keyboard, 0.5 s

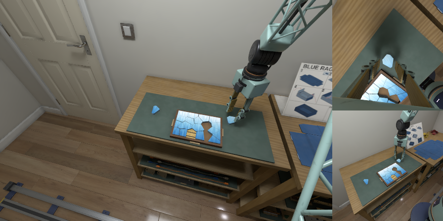R 367 598 538, 0 100 0, 29 0 -96, 60. Camera 674, 0 73 68, 100 0 0

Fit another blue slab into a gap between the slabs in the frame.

> f27 w1
